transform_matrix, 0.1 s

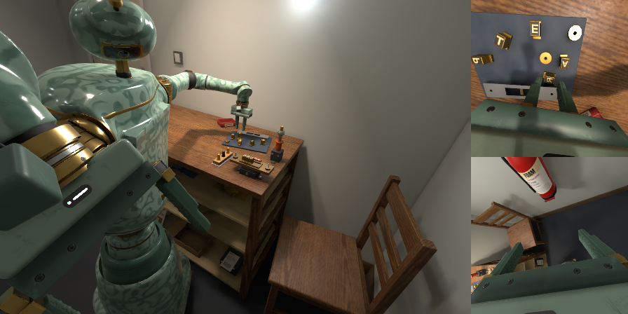R 327 -453 328, 58 -4 -81, -44 -85 -27, 110. L 414 555 72, -1 0 -100, -90 44 1, 31. Base. Camera 390 -574 532, 1 86 -50, 100 3 6
right matrix: 0.685 -0.443 0.579 0.327 -0.519 -0.854 -0.039 -0.453 0.512 -0.273 -0.815 0.328; gripper: 0.110
left matrix: -0.436 -0.900 -0.010 0.414 -0.900 0.436 0.002 0.555 0.003 0.010 -1.000 0.072; gripper: 0.031
base: 0.000 0.000 0.000

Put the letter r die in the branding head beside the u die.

right matrix: 0.685 -0.443 0.579 0.327 -0.519 -0.854 -0.039 -0.453 0.512 -0.273 -0.814 0.327
left matrix: -0.436 -0.900 -0.011 0.414 -0.900 0.436 0.002 0.555 0.003 0.010 -1.000 0.054
